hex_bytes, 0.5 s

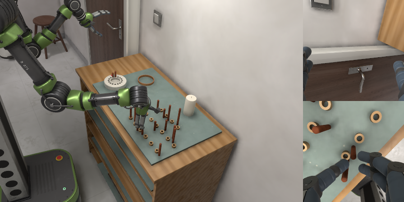R 10 881 907, 0 100 0, -28 0 -96, 14, tips 0 -16 145, 12 15 147, -12 15 146. L -254 664 1553, 77 38 52, -31 93 -21, 126, tips 0 75 145, 12 -74 147, -12 -74 147. Base. Camera 1825, 4 63 78, 100 -6 0

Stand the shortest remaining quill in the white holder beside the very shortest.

7F88018BB800800800EAB8008008008007EE7FA8007EB7FA800800800800800800000800800800800800800800800800800800800
